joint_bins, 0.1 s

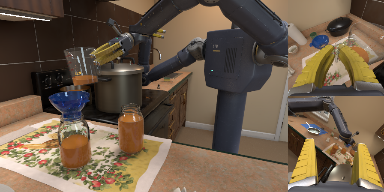R joints 36 47 34 136 -91 96 -40, 356 -294 462, 42 90 -7, 88 -39 29, 110. L joints 119 -3 -118 89 -152 93 85, 740 -78 326, 89 18 -43, 19 -98 0, 8. Camera 926 625 374, -48 -84 -26, -87 49 0

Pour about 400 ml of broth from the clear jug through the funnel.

128 128 128 128 128 128 128 255 121 125 126 126 121 125 134 1
